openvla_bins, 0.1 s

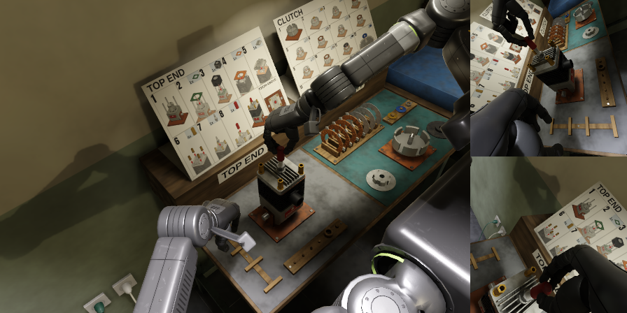R 114 -20 900, 9 67 74, -93 -21 30, 10, tips 16 33 124, 24 59 125, 6 57 125, -10 43 56, -22 42 51. L -12 178 796, 10 68 72, -37 70 -61, 20, tips 15 -22 124, 15 -71 125, 6 -44 74, -10 -40 66, -21 -39 60. Base. Camera 1787, -10 -69 -72

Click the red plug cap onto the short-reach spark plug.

128 130 130 128 128 128 0 128 128 128 128 128 128 128 128 128 128 128 128 128 128 128 128 128 128 128 128 128 53 128 128 128 128 128 128 128 128 128 128 128 128 128 128 128 128 128 128
